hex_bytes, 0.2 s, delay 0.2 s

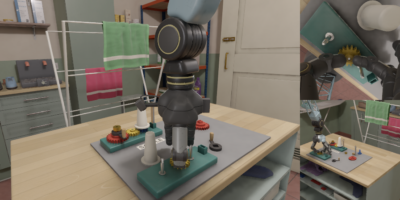R 66 258 405, 1 100 0, 16 0 99, 11, tips 0 -19 158, 30 95 176, 0 15 160, -30 95 176. Camera 1163, -1 26 97, 100 3 0

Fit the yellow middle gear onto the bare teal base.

7F78047EB800800800F098007B782880080080080086082E800800800
